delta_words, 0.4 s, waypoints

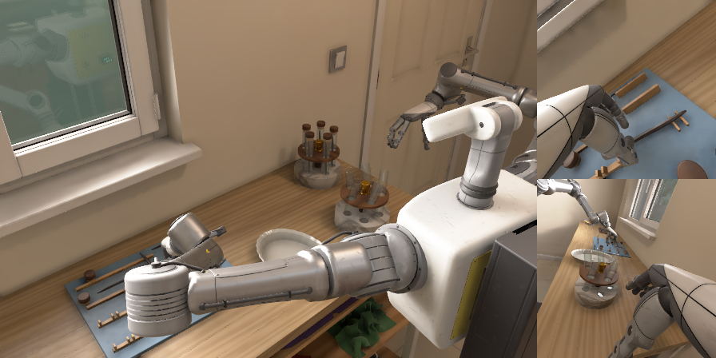R 459 774 1408, -12 93 -35, -97 -18 -16, 104, tips 9 -10 133, 25 112 135, 6 113 135, -11 113 131. L -232 914 987, 4 100 3, 58 0 -81, 6, tips 17 -35 122, 19 -67 124, 7 -47 80, -11 -44 72. Base. Camera 1799, 0 54 84, 100 1 0

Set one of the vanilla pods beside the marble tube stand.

R right 0t500500500i500500500m500500500r500500500 L left 1 down 31 open 1t500500500i500500500m500500499r500500500 B500500500
